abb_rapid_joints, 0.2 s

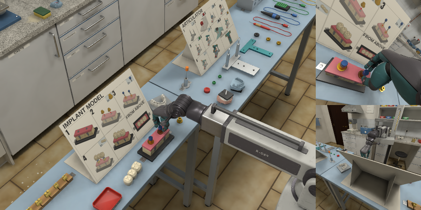R joints 2 89 69 -9 -54 18, 706 -29 977, -2 2 -100, 96 -27 -2, 23, tips 15 29 122, 24 67 123, 6 66 123, -9 31 78, -18 32 69. Torso joints 689. Base. Camera 118 890 2227, 38 -59 -71, -84 -54 -1
MoveAbsJ [1.8,89.0,68.9,-9.4,-54.3,17.5], vmax, fine, tool0;
g_MoveTo 22.7;
Set_thumb [15.3,29.0,121.7];
Set_index [23.5,67.0,123.2];
Set_middle [6.1,66.3,122.9];
Set_ring [-9.2,31.0,78.1];
Set_little [-18.1,32.0,69.5];
Set_torso [688.8];
Set_base [0.0,0.0,0.0];

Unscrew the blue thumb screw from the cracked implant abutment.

MoveAbsJ [-3.6,88.9,86.9,-28.7,-64.8,54.0], vmax, fine, tool0;
g_MoveTo 22.9;
Set_thumb [15.4,28.9,121.7];
Set_middle [6.1,66.9,122.3];
Set_ring [-9.2,30.8,77.3];
Set_little [-17.9,32.3,70.3];
Set_base [-0.1,0.0,0.0];
